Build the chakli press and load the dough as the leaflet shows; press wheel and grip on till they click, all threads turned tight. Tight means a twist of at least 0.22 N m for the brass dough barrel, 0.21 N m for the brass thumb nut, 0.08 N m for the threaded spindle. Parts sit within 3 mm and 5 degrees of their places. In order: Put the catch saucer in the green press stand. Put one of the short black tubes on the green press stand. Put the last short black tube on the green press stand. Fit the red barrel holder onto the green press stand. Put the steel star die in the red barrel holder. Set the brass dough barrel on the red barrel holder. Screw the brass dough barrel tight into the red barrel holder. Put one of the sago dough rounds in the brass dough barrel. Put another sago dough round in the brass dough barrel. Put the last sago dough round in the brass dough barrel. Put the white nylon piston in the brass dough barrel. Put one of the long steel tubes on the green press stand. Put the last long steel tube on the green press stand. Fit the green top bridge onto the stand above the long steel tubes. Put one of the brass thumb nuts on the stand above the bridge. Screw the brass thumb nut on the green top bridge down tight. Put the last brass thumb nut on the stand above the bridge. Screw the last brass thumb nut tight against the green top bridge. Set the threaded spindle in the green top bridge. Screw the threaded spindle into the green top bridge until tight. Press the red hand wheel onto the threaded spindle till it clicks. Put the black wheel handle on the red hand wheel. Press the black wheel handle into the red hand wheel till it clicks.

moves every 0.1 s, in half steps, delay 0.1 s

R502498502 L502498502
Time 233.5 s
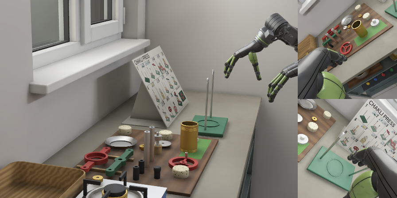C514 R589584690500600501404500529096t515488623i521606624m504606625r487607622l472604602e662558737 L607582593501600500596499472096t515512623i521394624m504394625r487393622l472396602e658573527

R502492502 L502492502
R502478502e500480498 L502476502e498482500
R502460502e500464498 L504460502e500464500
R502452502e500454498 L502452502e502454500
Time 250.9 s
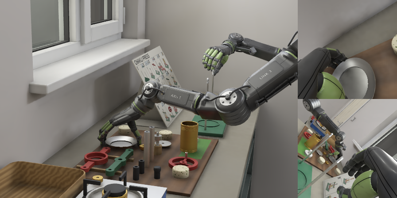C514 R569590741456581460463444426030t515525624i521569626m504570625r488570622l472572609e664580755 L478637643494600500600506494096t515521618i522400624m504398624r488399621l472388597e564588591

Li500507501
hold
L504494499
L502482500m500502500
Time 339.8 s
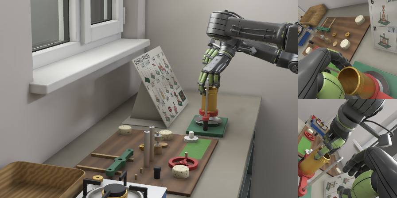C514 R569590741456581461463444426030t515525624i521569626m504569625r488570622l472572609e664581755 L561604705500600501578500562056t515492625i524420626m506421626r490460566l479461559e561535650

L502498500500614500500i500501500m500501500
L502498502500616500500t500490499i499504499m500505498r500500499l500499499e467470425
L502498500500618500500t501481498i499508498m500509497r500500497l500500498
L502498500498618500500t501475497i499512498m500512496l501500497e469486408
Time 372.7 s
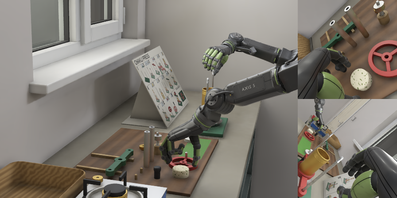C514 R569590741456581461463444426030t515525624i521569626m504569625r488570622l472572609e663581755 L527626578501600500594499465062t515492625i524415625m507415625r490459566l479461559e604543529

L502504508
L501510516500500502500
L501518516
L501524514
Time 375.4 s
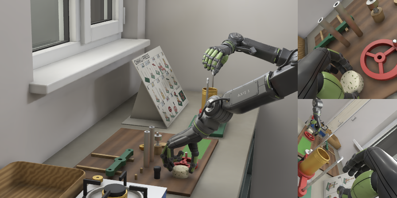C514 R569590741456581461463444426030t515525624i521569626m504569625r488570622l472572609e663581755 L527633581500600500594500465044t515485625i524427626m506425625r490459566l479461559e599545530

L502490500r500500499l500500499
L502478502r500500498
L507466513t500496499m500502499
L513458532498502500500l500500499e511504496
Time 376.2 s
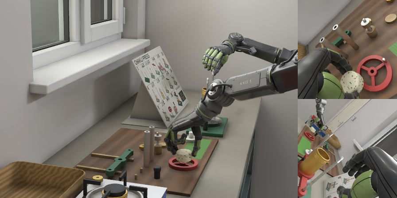C514 R569590741456581461463444426030t515525624i521569626m504569625r488570622l472572609e663581755 L531620595500600500593500463043t515484624i523427625m506425625r490459564l479461557e598545531

L532440608500506500500
L532438610500506500500
L534438607500506500500
L534438609500506500500
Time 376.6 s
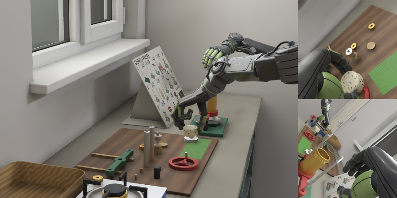C514 R568590741456581461463444426030t515525624i521569626m504569625r488570622l472572609e663581755 L536609615500600500591500459042t515484624i523427625m506425625r490459564l479461557e587544536

L534438609500506500500
L534438609500508500500e411466585
L534438609500508500500e415456595
L534438607500506500500e424448609
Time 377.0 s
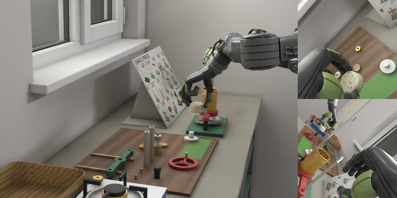C514 R568590741456581461463444426030t515525624i521569626m504569625r488570622l472572609e663581755 L543596639500600499589500455042t515484624i523427625m506426625r490459564l479461557e568538551

L534438607502506500500e437448615
L534438609502506500500e450446616
L534440607500506500500e463446620
L534438607500508500500e477448619
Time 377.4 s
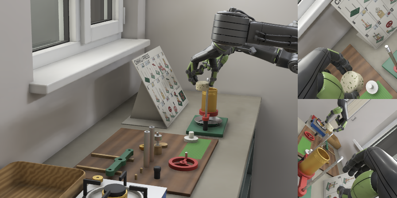C514 R568590741456581461463444426030t515525624i521569626m504569625r488570622l472572609e664581755 L550584662500600500587500451042t515484624i523427625m506426625r490459564l479461557e554527575

L536438607500508500500e489452617
L536438607502506500500e499456615
L534452609502506500500e506464613
L534474609500506502500
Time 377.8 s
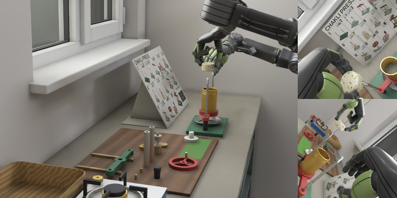C514 R569590741456581461463444426030t515525624i521569626m504569625r488570622l472572609e664581755 L558569689500600500584500446042t515484624i523427625m506426625r490459564l479461557e551514606

L528516590500506502500
L517566554502504500500
L506594521e493546534
L500590502
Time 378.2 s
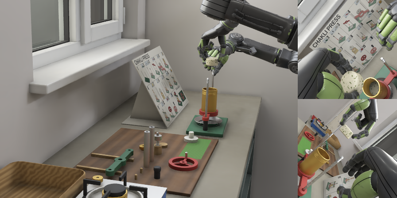C514 R569590741456581461463444426030t515525624i521569626m504569625r488570622l472572609e664581755 L562574705500600499583500444042t515484624i523427625m506426625r490459564l479461557e552516620

L499572496
L501552496
L501532496
L502512498
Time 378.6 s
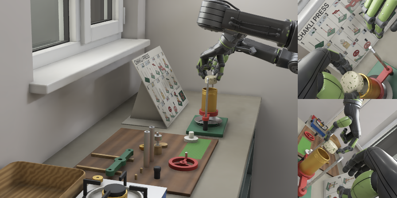C514 R569590741456581461463444426030t515525624i521569626m504569625r488570622l472572609e664581755 L562591705500600500582500443042t515484624i523427625m506426625r490459564l479461557e551525623

hold
hold
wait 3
L499498496
hold
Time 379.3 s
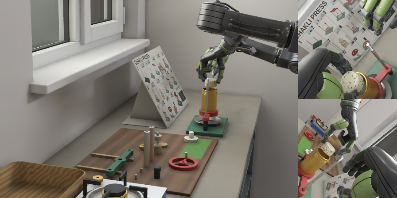C514 R569590741456581461463444426030t515525624i521569626m504569625r488570622l472572609e664581755 L563593705500600500582500443042t515484624i523427625m506426625r490459564l479461557e550526623

L501498496
hold
hold
L500498498
L500502498
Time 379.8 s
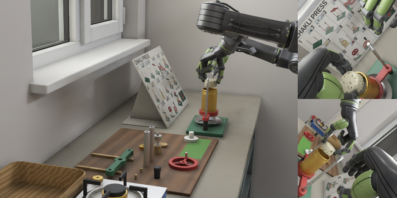C514 R569590741456581461463444426030t515525624i521569626m504569625r488570622l472572609e664581755 L562593705500600500582500443042t515484624i523427625m506426625r490459564l479461557e550526623

L498504500
L498506500500500498500
L498506500
L500506498
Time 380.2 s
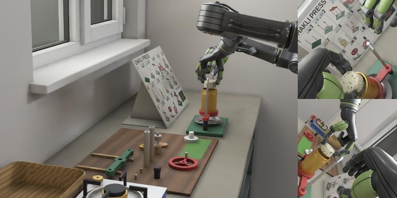C514 R569590741456581461463444426030t515525624i521569626m504569625r488570622l472572609e664581755 L562594705501600499582499443042t515484624i523427625m506426625r490459564l479461557e550527623

L502508498502500500500
L502508498
L500508498
L500506500
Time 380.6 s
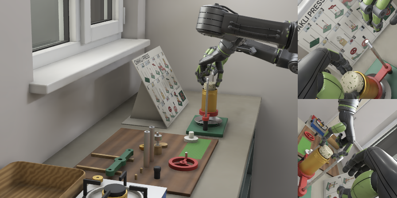C514 R569590741456581461463444426030t515525624i521569626m504569625r488570622l472572609e664581755 L562596705501600500582499443042t515484624i523427625m506426625r490459564l479461557e550528623

L502506500
hold
L502500498
hold
